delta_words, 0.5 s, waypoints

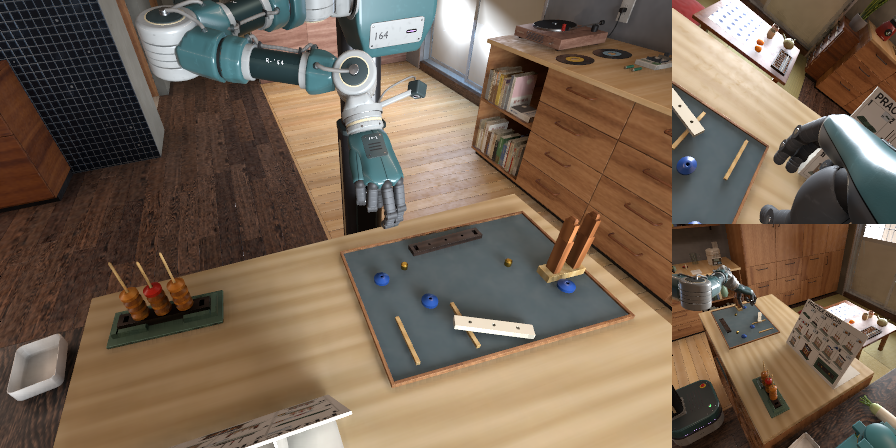R 60 401 514, 1 100 0, 24 0 -97, 40, tips 15 19 124, 24 75 125, 6 75 125, -9 40 66, -21 39 59. Base. Camera 1444, -4 64 77, 100 6 0

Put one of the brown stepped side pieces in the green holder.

R right 143 down 14 away 8 tipaway 0 close 1t500501500i500499500m500501500r500500499l500500500 B500500500
